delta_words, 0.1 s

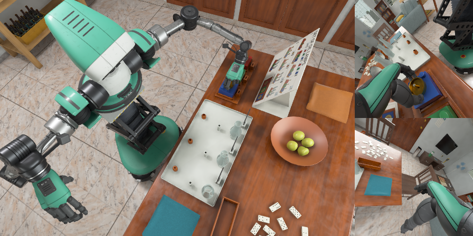R -378 657 97, -1 100 0, 53 0 -85, 96, tips 15 -12 123, 21 106 124, 4 106 125, -13 107 122, -28 104 102. L 193 1001 739, 0 100 0, 53 0 85, 47, tips 19 -14 125, 23 -76 126, 6 -75 125, -10 -43 55, -22 -42 50. Base. Camera 1092, -9 88 47, 99 10 0

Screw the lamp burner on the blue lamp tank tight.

R right 0t500500500i500500500r500500500 L left 1 cw 4 close 15t494479496i500510499m500509498r500500500l500500500 B500500500
